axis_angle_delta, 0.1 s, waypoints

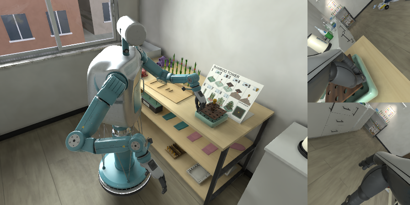R 324 -502 58, -1 -1 -100, 82 -58 0, 96, tips 15 -12 123, 21 106 124, 4 106 125. L 552 85 78, -1 0 -100, -74 67 0, 0, tips 18 -44 124, 17 -52 126, 7 -45 64. Base. Camera 372 -1024 879, -10 81 -57, 99 14 2

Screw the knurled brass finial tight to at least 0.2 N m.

right position: -0.1 0.1 0.0; rotation: 0.81 -0.58 -0.08 0.7; thumb: 0.0 0.0 0.0; index: 0.0 0.0 0.0
left position: -0.2 -0.1 3.6; rotation: -0.61 0.16 -0.77 0.1; thumb: 0.2 -3.2 -1.7; index: 0.7 3.3 -1.9; middle: 0.0 0.0 -0.1
base: 0.0 0.0 0.0
